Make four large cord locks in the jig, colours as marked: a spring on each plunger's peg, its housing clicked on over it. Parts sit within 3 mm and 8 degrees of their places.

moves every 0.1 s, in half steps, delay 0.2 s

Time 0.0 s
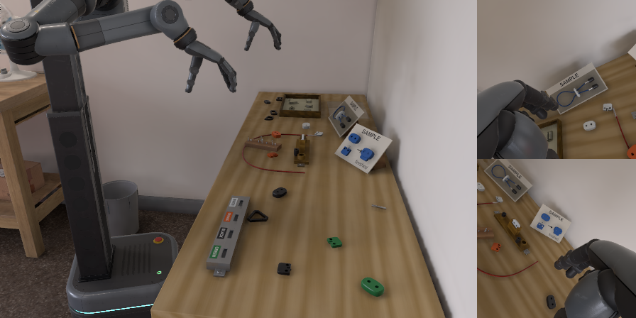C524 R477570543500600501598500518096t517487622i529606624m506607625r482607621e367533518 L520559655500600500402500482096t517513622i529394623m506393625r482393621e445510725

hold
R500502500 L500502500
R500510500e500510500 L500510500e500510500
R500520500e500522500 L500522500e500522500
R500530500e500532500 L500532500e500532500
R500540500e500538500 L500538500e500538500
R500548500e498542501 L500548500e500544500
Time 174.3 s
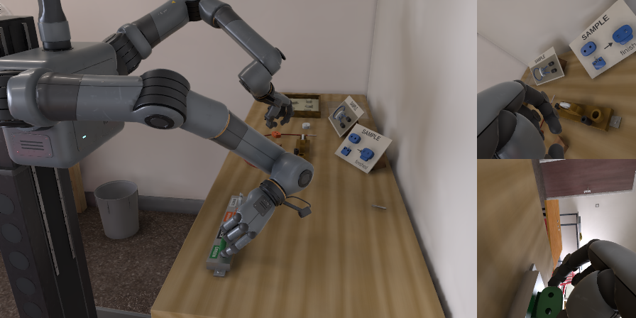C524 R489633445427568507476484404026t517515623i526572625m506545563r486543556e463548439 L527605564495597524429514431003t517468608i525440609m506456574r487460567e464516595

Rm500499502r500499502
hold
Rt501507499 Lt500501501i500498502
Lt500507507i501489510
Lt500521515i502473516
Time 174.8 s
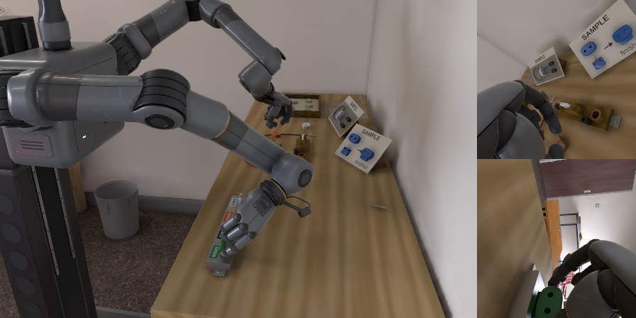C524 R489633445427568507476484404027t518515624i526572625m506544565r487542558e463548439 L527605564495597524429514431003t517468608i525440609m506456574r487460567e464516595

Lt500536514i503463512
Lt501535507i503469503
Lt501525500i502482498
Lt500512498
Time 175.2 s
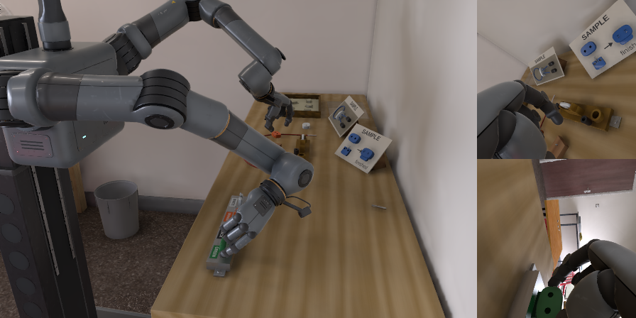C524 R489633445427568507476484404027t518515624i526572625m506545565r487542558e463548439 L527605564495597524429514431048t517495624i528406626m506456574r487460567e464516595

hold
hold
Rt501503500i500497500 Lt500495501i499510501
Rt500499500i500499500 Lt500490502i499516502
Ri500501500 Lt500489502i499515501
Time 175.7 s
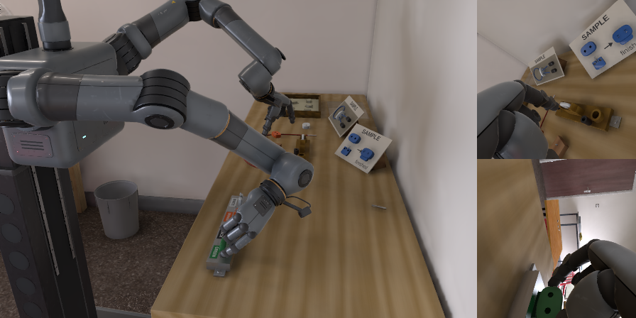C524 R489633445427568507476484404027t518515624i526572625m506545565r487542558e463548439 L527605564495597524429514431069t517512622i529397624m506456574r487460567e464516595

Rt500498500i500501500 Lt500488501i499512500
Rt500498500i500502500 Lt500489500i500503500
Rt500497500i500503500 Lt500491500i500504500
Rt500498500i500503500 Lt500493500i499510499m500500499r500500499
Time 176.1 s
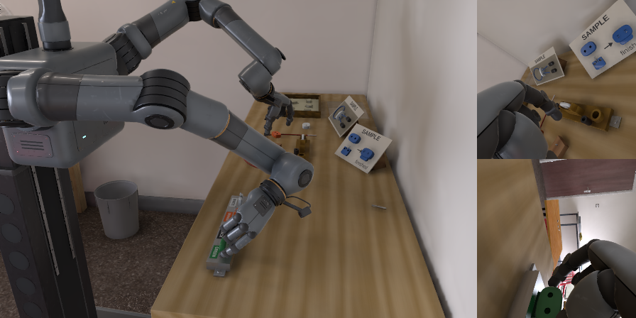C524 R489633445427568507476484404030t518512624i526574625m506545565r487542558e463548439 L527605564495597524429514431045t517497624i527414625m506456574r487460567e464516595

Rt499501500i500504500m500499505r500499504 Lt500501500i500501500m500500501r500500501
Rt499503500m500500506r500499505 Lt500497500i500504500r500500501
Rm500500506r500499506 Lt499500499i500496500m500500501
R500496500t500499500i500503500m500500505r500499505 L503500505499498498500
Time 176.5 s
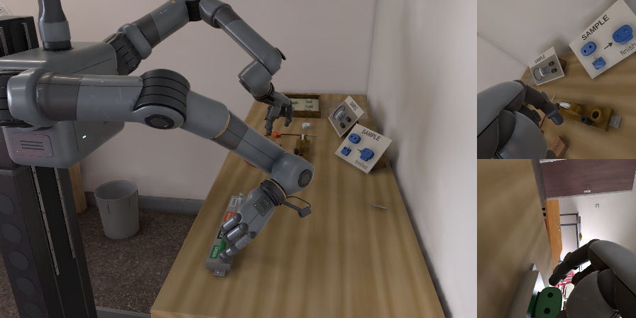C524 R489633445427568507476484404032t517512624i526578625m506544569r487541561e463548439 L527605564495597524429514431039t517493624i527418625m506456575r487460567e464516595

R503486500 L512502516498498497500r500500499e496518518
R508470497502498499500 L523506535497496495500e491524526
R512454496503496498500m500500501r500500501 L534510554494494492500
R513444493505490494500m500500501 L543512567492492489500
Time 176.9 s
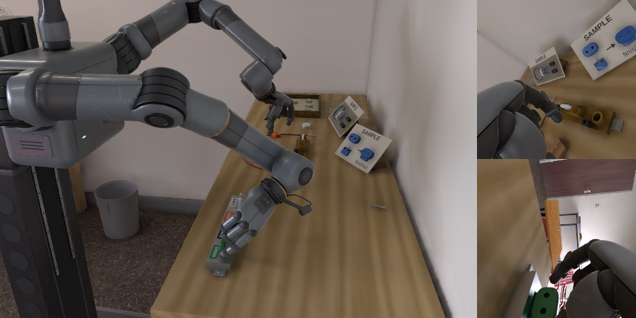C524 R490630445428569506477484404034t517512624i527581625m506544574r487540566e463546438 L530606568497597523431514429039t516492623i527416625m506456575r487460567e463519598

R510442486507480490500 L550514580491490487500
R509450481509474489500e484432477 L553514585490488485500
R507464478511470487500 L553516588490488485500
R505476477512468486500 L551518589490488485500
